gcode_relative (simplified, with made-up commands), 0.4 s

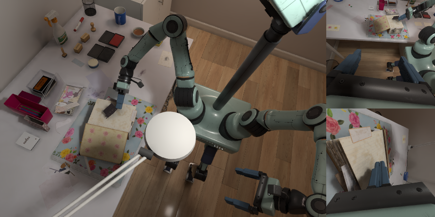R 73 -469 127, 83 14 -54, 53 9 84, 0. L 307 83 401, -8 -78 -62, -99 13 -4, 94. Camera 525 -157 1104, -48 -9 -87, -36 93 10

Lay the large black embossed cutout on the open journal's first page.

T1 G91 G1 X0.4 Y0.7 Z-0.8 A0.0 B0.0 C0.0 S40.0
